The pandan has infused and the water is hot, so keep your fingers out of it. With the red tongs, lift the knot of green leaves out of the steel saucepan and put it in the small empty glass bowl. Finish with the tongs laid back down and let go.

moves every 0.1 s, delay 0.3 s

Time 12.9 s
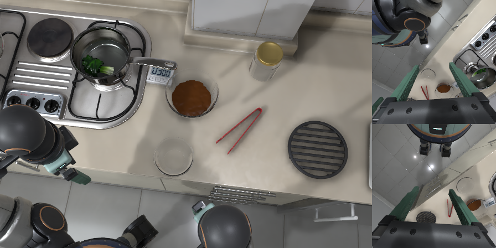C572 R513677248500600499439501579080e527631180 L441668283499600500439499579080e376635273

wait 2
L499500501500498499500
L497500504499495498500
L495500506498492497500
L494501508498489495500
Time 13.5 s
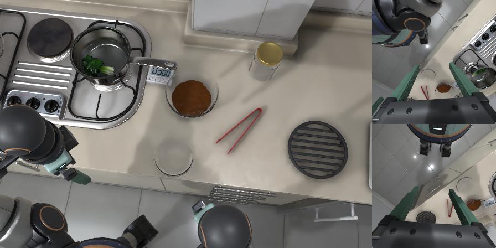C572 R513677248500600499439501579080e527631180 L441668283499600500438499579080e376635273

L492502509497486494500
L491503511496483493500e485518507
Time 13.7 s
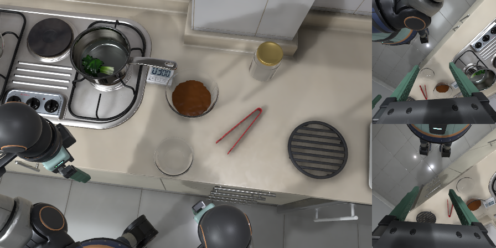C572 R513677248500600499439500579080e527631180 L440668284501600499435501576080e375635274

L490504513494480492500e483522509
L490506514493479492500e483525509
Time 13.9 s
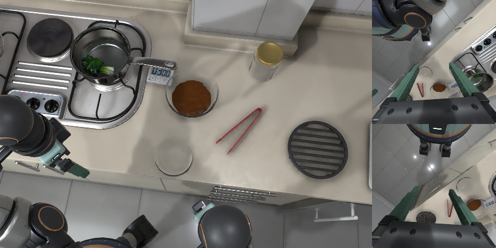C572 R513677248500600499439500579080e527631180 L439669286506600498428505569080e373638274

L491508515492478492500e484527510
L493510515490476492500e486530512
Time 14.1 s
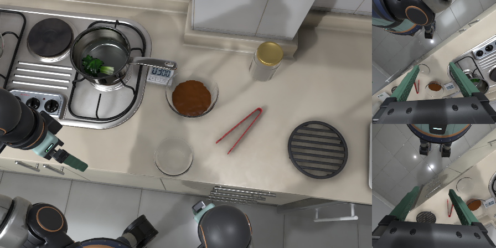C572 R513677248500600499439500579080e527630180 L436670289514599495418514555080e367644276

L495512515487476492500e488533515
L497514515486476493500e491534516
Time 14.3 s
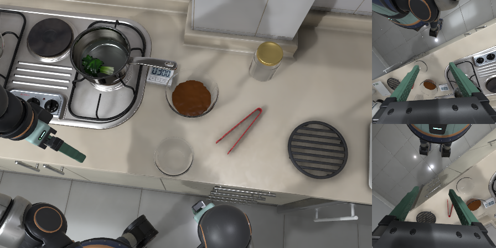C572 R513677248500600499439500579080e527630180 L435671291519598492412521544080e365647277

L501516514484476495500e494535518
L506517513483477497500e499536522
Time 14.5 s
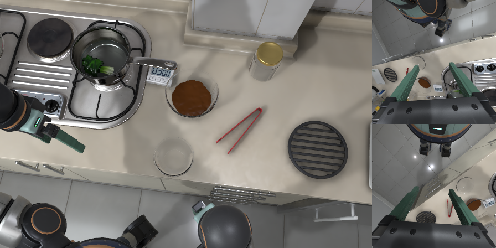C572 R513677248500600499439500579080e527631180 L433673295527596488408529525080e362654280

L511518511482479498500e504535524
L515518508482480500500e509533525
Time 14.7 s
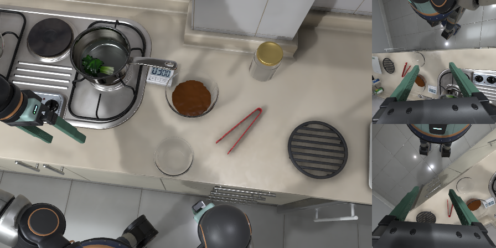C572 R513677248500600499439500579080e527631180 L433677298535592483407536504080e360661284

L520517506482481502500e515529527
L525515503482482505500e519526528
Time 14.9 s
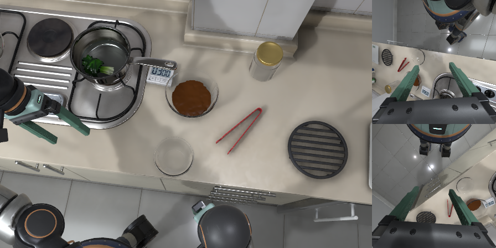C572 R513677248500600499439500579080e527631180 L435680300540589477409537484080e360669288

L529513500484483507500e524520529
L530511497486485509500e527514528
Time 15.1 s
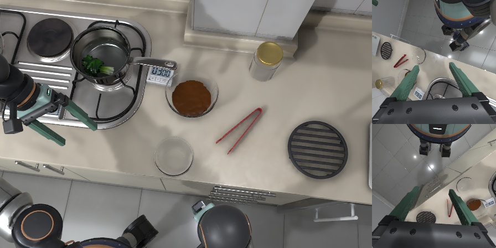C572 R513677248500600499439500579080e527631180 L438685302544585471412533466080e361677294

L532509494488485511500
L533508492490485513500e534503524
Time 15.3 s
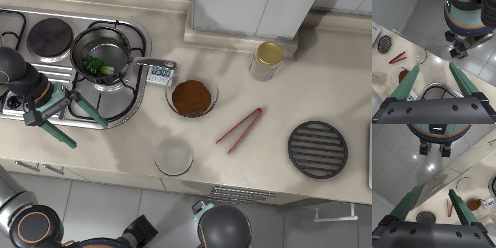C572 R513677249500600499439500579080e527630180 L444688302544583466417524450080e366682300

Re501498500 L532506490493485513500e533496521
L530504489496485514500e533489516
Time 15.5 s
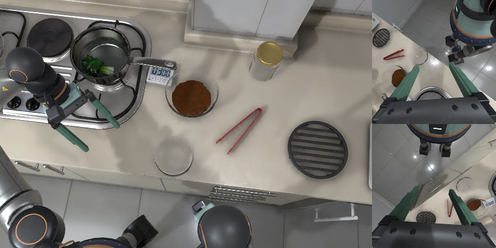C572 R513677248500600499439500579080e527631180 L451690302542583463421513440080e372685306

L528502489499484514500e533484514
L525501490502483514500e530478510
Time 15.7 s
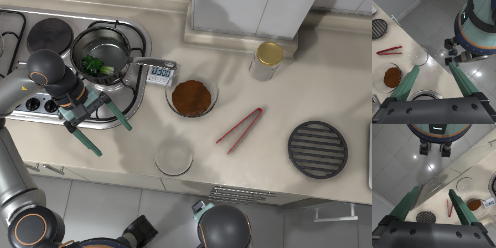C572 R513677249500600499439500579080e527630180 L458692300538584462428501431080e379686311

L522501491504482513500e528477507
L519501492506482512500e524474503
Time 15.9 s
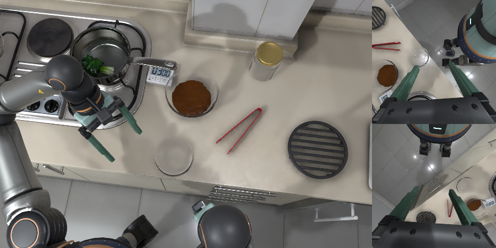C572 R513678248500600499439501579080e527631180 L466692297531589466439491421080e390682316

L516501494507483511500e522473500
L514499497508483509500e519474498
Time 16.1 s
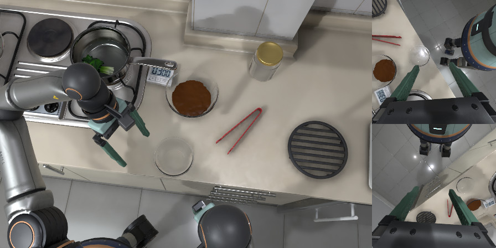C572 R513677249500600499439501579080e527631180 L470692295527592471448488415080e393680317

L511499498508482507500e516476496
L509499500509483506500e512476494
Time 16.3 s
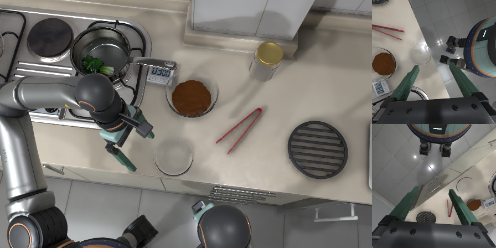C572 R513677248500600499439501579080e527631180 L474693294523595479461489409080e399674318

L507498501508485505500e510477493
L506497502508487503500e508480493
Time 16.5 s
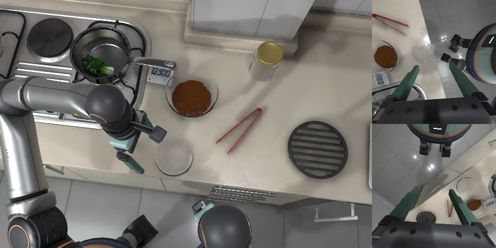C572 R513677248500600499439501579080e527631180 L477692293519597488474493404080e404668318

L504498503507488502500e506483493
L502498503506490501500e504487494
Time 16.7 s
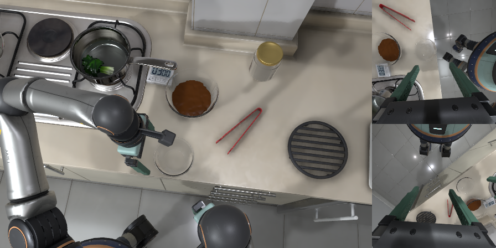C572 R513677248500600499439501579080e527631180 L479692293515599497486499401080e407663316

L502498502505492501500
L501499501503495501500
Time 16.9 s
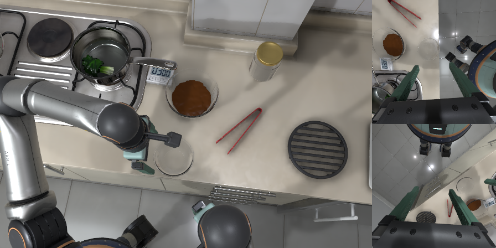C572 R513677248500600499439501579080e527630180 L480691294513599504496504400080e409658315

hold
hold
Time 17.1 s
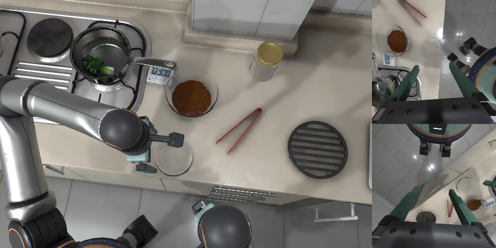C572 R513677248500600499439501579080e527630180 L480691294512599509503509400080e409655313

R504500493 L510502505500497499500e505496498
R508500485 L523505510500493499500
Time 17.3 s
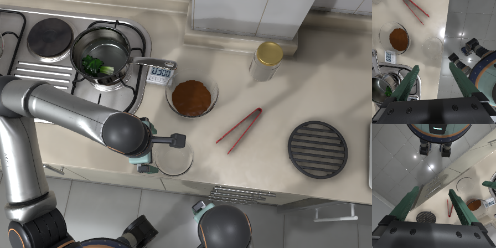C572 R513677248500600499439500579080e527630180 L481691294511599511506511401080e410654313

R514500478 L535508515500489498500
R516500473 L543510519499487498500
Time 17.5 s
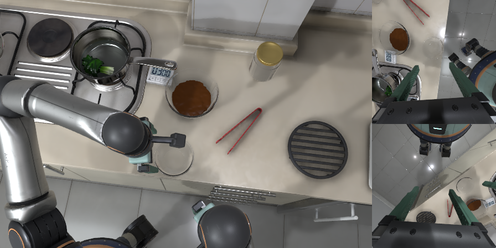C572 R513677248500600499439501579080e527630180 L481691295511599511507510401080e411654313

R517499469e512501469 L547512522499486497500
R518499468e510502468 L549512522499486497500
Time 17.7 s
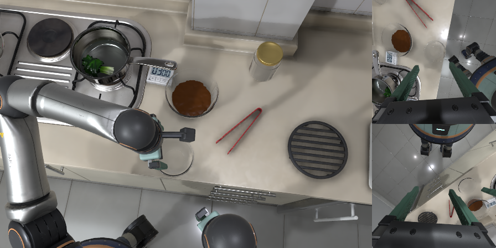C572 R515678244500600499439500579080e528630177 L487692297511599512513510401080e413653312

R518500469e510504470 L548511522499485497500
R517500471 L549512522499485497500
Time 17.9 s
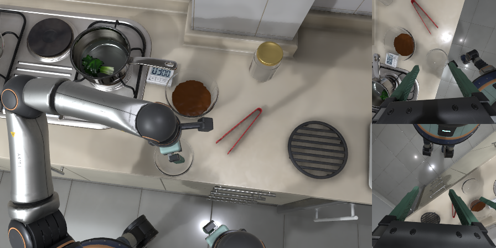C572 R519678238500600499439500579080e531631171 L497694302512599512524509403080e420652312

R514500477 L549513522499485496500
R509500484 L547516522499486496500
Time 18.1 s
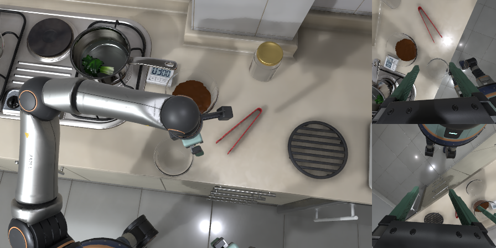C572 R522677231500600500439500579080e534631164 L507697306512598513534508406080e428652311

R504500492 L544521522499486497500
L542528520499486497500
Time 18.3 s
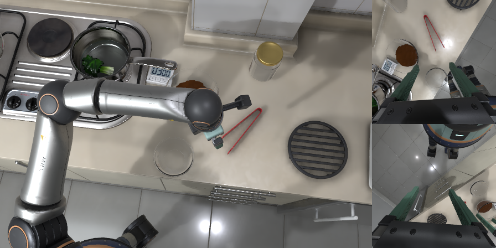C572 R526677225499600500439500579080e536633158 L517700311512598513544506411080e437653310

L536536517500488497500
L527542514500490497500
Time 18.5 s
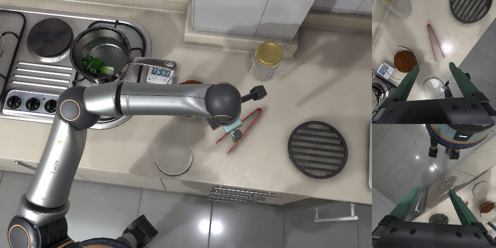C572 R527677222500600500439500579080e537634154 L527703315513598513554504416080e446655307

R500500500 L518547511500493497500e515520499
L511547507500495498500
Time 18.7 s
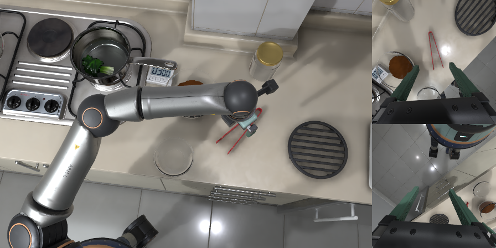C572 R528677222500600499439500579080e537634154 L536710319513598514562503422080e455659305

L506539504500496499500
L503528502
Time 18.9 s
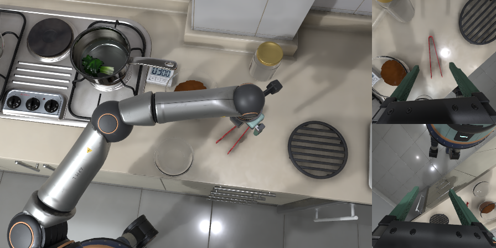C572 R528677222500600499439500579080e537634154 L541720322514598515567501426080e461664303

L501514501500499499500
L499505500
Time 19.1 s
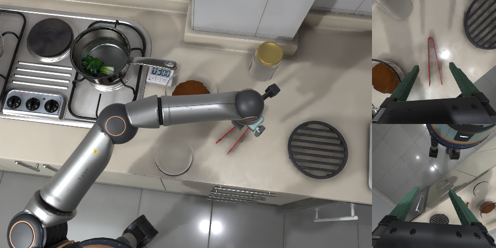C572 R528677222500600499439500579080e537634154 L543730323514598515570501428080e463668303

hold
hold
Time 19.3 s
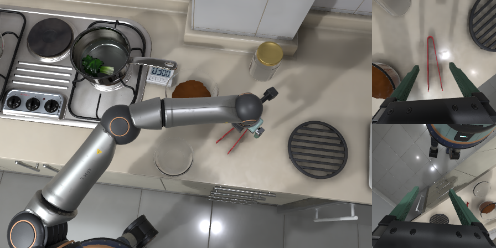C572 R528677222500600499439500579080e537634154 L543735324514598515570501429080e464671304

L502506505
L504512509
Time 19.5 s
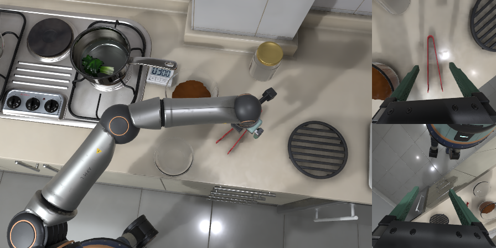C572 R528677222500600499439500579080e537634154 L543735324515598515571500429080e464672304

L504516508500499500500
L502516505
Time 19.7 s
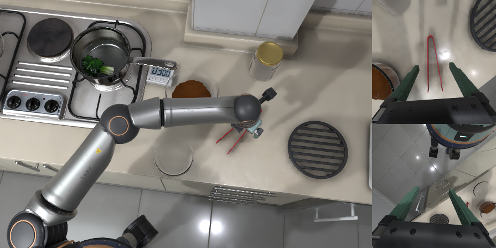C572 R528677222500600499439500579080e537634154 L543735324515598515571500429080e463672304

L501515503
L501514502
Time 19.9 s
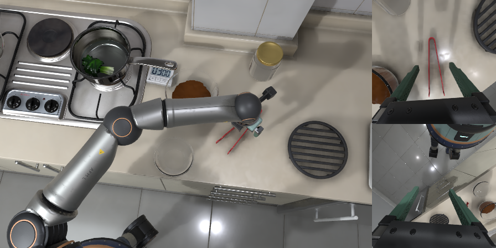C572 R528677222500600499439500579080e537634154 L544739326515598515571500430080e465675303

L501508501
hold
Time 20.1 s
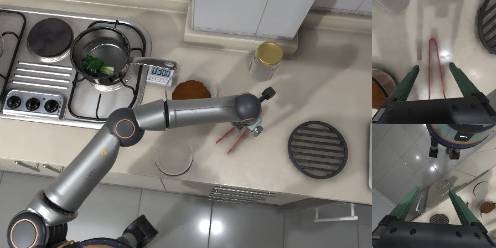C572 R528677222500600499439500579080e537634154 L544742327515598515571500430080e466676304

L500500500
L500500500500500500460
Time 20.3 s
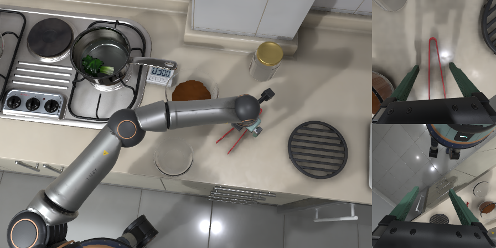C572 R528677222500600499439500579080e537634154 L545745327515598515571500430080e466677303

L500500500500500500460
L500500500500500500460
L500500500500500500460
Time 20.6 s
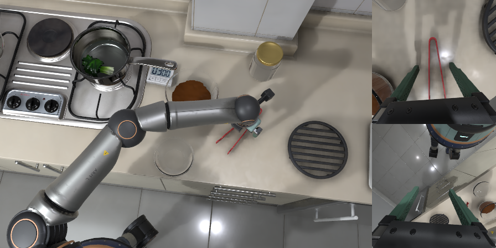C572 R528677222500600499439500579080e537634154 L545745327515598515571500430080e466678303

L500500500500500500464
hold
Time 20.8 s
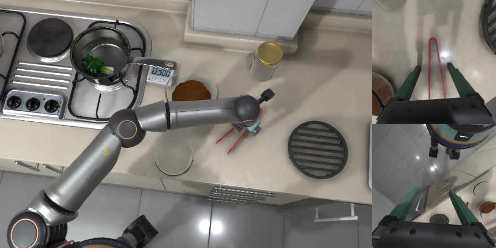C572 R528677222500600499439500579080e537634154 L545745327515598515571500430066e466678303

hold
hold
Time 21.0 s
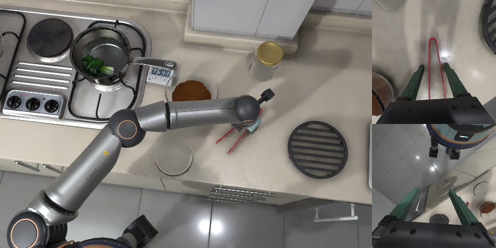C572 R528677222500600499439500579080e537634154 L545745327515598515571500430048e466678303

hold
hold
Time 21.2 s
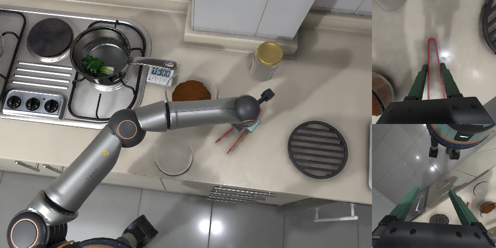C572 R528677222500600499439500579080e537634154 L545745327515598515571500430031e466678303

hold
hold
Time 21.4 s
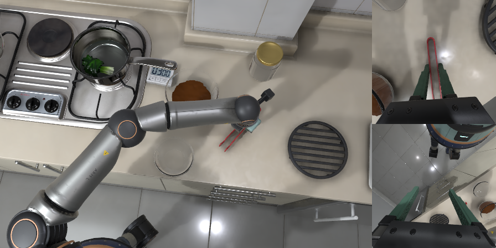C572 R528677222500600499439500579080e537634154 L545745327515598515571500430022e466678303

L500500499500504501500
L499500497500509502500
L499500496499514502500
L499500495499517503500
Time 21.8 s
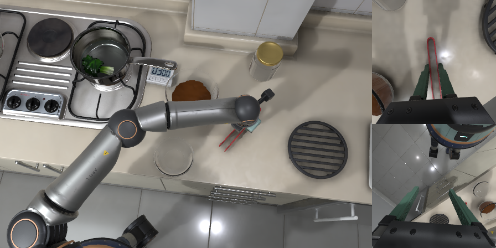C572 R528677222500600499439500579080e537634154 L545745327515598515571500429022e466678303

L499500495500518503500
L499500494500519502500
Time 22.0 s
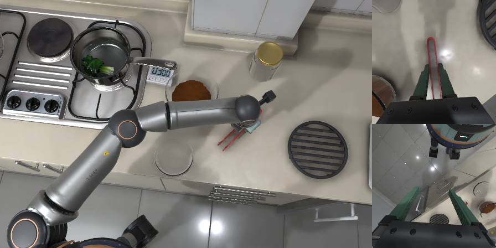C572 R528677222500600499439500579080e537634154 L545745326514598514565501424022e466678303

L499500495500520502500
L499500494499519502500
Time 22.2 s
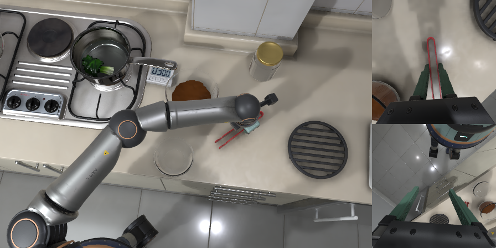C572 R528677222500600499439500579080e537634154 L544745325514598511554502416022e466679303

L499500494499519502500
L499500495499519502500
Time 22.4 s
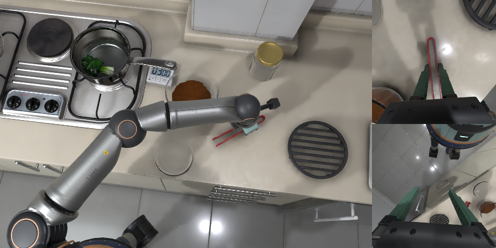C572 R528677222500600499439500579080e537634154 L544745324513599509541503409022e466679304

L499500495500519501500
L499500494500519501500
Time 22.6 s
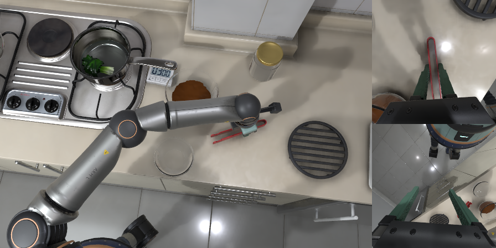C572 R528677222500600499439500579080e537634154 L544745322513599506524503403022e466680304

L499500495499519501500
L499500495499519501500
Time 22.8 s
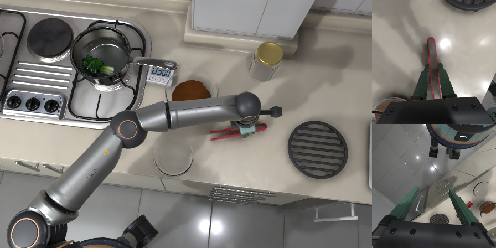C572 R528677222500600499439500579080e537634154 L544745322512599504513502401022e467680303

L499500494499519500500
L499500494499519500500
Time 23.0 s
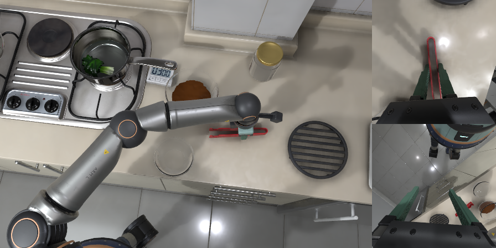C572 R528677222500600499439500579080e537634154 L543745320512599502499502400022e467680304

L499500494499519500500
L499500494499519500500
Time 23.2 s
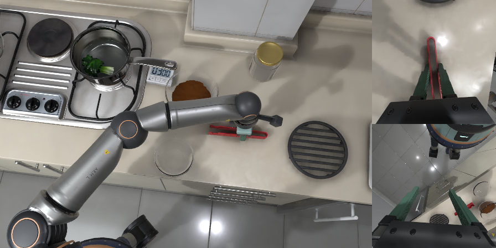C572 R528677222500600499439500579080e537634154 L543745319511599499484501401022e467681303

L499500494499520500500
L499500495499519499500
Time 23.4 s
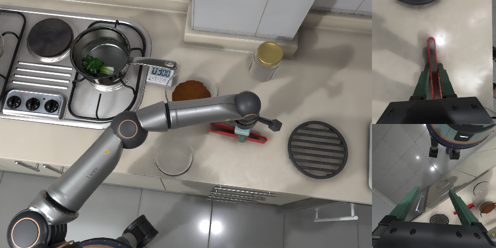C572 R528677222500600499439500579080e537634154 L543745318511599497470500405022e467681304

L499499495499519499500
L498499495499519499500
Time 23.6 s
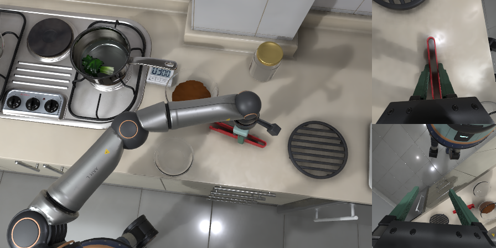C572 R528677222500600499439500579080e537634154 L543745316510599493453499412022e467682303

L499500494499519499500
L499500495499519498500
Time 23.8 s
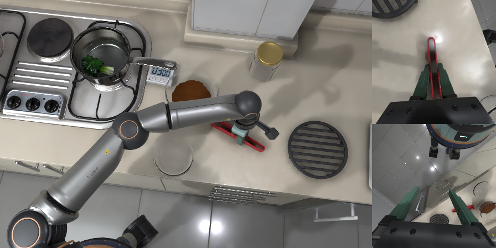C572 R528677222500600499439500579080e537634154 L542745316510599492444498417022e467682303

L499500494498519498500
L499500495498519498500
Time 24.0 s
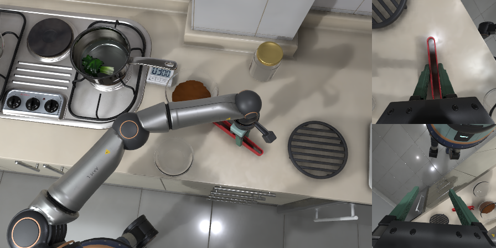C572 R528677222500600499439500579080e537634154 L542745314509599489432498426022e467683303

L499500494499519498500
L499500495499517498500
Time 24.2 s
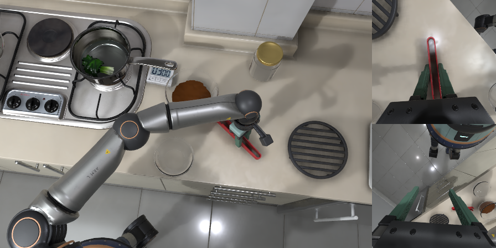C572 R528677222500600499439500579080e537634154 L542745313509599487423498437022e468683303

L499500496499514498500
L499500497499510498500
